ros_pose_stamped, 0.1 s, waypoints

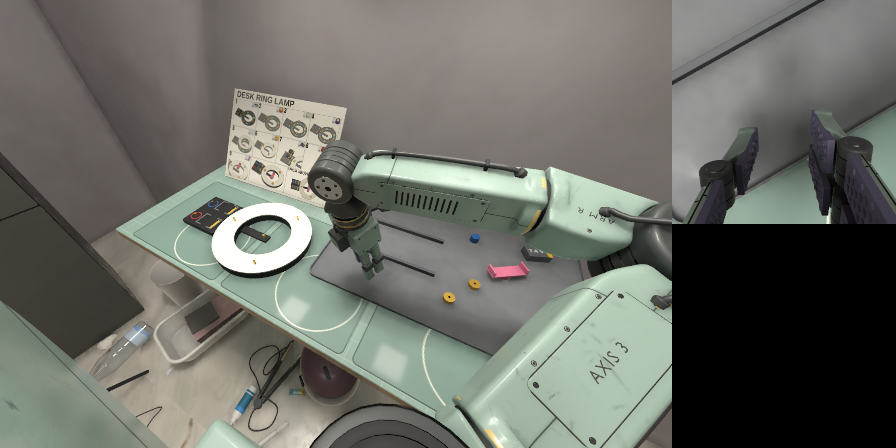R 564 147 87, 21 -18 -96, -48 -87 6, 36. Base. Head 28 43. Camera 229 40 520, 64 35 -68, 47 -88 0
pose: {position: {x: 0.5643, y: 0.1468, z: 0.0869}, orientation: {x: 0.960, y: -0.243, z: 0.125, w: 0.061}}
gripper: {position: 0.0361}
base: {forward: 0.0000, left: 0.0000, turn_left: 0.000}
head: {pan: 0.495, tilt: 0.750}

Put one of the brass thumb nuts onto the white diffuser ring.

pose: {position: {x: 0.5894, y: 0.0581, z: 0.0869}, orientation: {x: 0.967, y: -0.244, z: 0.067, w: 0.035}}
base: {forward: 0.0001, left: 0.0001, turn_left: 0.000}
